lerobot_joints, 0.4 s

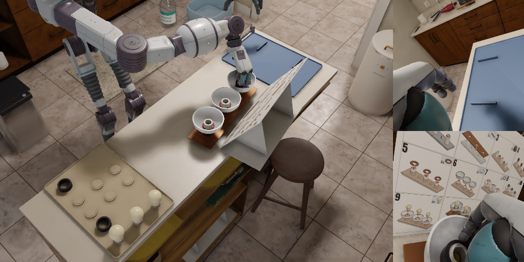R joints 102 -14 -92 72 45 -97 104, 688 355 90, 0 0 -100, 94 -34 0, 34, tips 22 20 153, 21 97 155, 9 54 92. L joints 119 119 -95 137 55 -77 66, 382 612 195, 0 0 -100, -71 -71 0, 119, tips 22 22 148, 30 -138 149, 6 -138 150. Torso joints 491. Camera 1557 -551 1267, -50 38 -78, 60 80 0
{"right_j1.pos": 101.6, "right_j2.pos": -13.7, "right_j3.pos": -91.9, "right_j4.pos": 71.7, "right_j5.pos": 45.2, "right_j6.pos": -97.1, "right_j7.pos": 104.3, "right_grip.pos": 29, "right_thumb_x.pos": 22.5, "right_thumb_y.pos": 20.5, "right_thumb_z.pos": 153.2, "right_index_x.pos": 21.1, "right_index_y.pos": 96.5, "right_index_z.pos": 154.7, "right_middle_x.pos": 9.0, "right_middle_y.pos": 54.0, "right_middle_z.pos": 92.3, "left_j1.pos": 118.8, "left_j2.pos": 119.3, "left_j3.pos": -94.8, "left_j4.pos": 137.0, "left_j5.pos": 55.3, "left_j6.pos": -77.0, "left_j7.pos": 65.8, "left_grip.pos": 100, "left_thumb_x.pos": 21.8, "left_thumb_y.pos": 22.0, "left_thumb_z.pos": 147.5, "left_index_x.pos": 30.4, "left_index_y.pos": -137.9, "left_index_z.pos": 148.7, "left_middle_x.pos": 5.7, "left_middle_y.pos": -138.0, "left_middle_z.pos": 149.7, "t1.pos": 490.9}

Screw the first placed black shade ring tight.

{"right_j1.pos": 103.3, "right_j2.pos": -6.1, "right_j3.pos": -93.6, "right_j4.pos": 80.2, "right_j5.pos": 46.4, "right_j6.pos": -78.3, "right_j7.pos": 81.5, "right_grip.pos": 32, "right_thumb_x.pos": 23.0, "right_thumb_y.pos": 17.3, "right_thumb_z.pos": 153.1, "right_index_x.pos": 21.1, "right_index_y.pos": 98.6, "right_index_z.pos": 154.7, "right_middle_x.pos": 9.0, "right_middle_y.pos": 54.3, "right_middle_z.pos": 91.7, "left_j1.pos": 118.8, "left_j2.pos": 119.2, "left_j3.pos": -94.8, "left_j4.pos": 137.0, "left_j5.pos": 55.3, "left_j6.pos": -77.1, "left_j7.pos": 65.9, "left_grip.pos": 100, "left_thumb_x.pos": 21.3, "left_thumb_y.pos": 22.5, "left_thumb_z.pos": 147.1, "left_index_x.pos": 30.3, "left_index_y.pos": -137.9, "left_index_z.pos": 148.7, "left_middle_x.pos": 5.7, "left_middle_y.pos": -138.0, "left_middle_z.pos": 149.7, "t1.pos": 490.8}
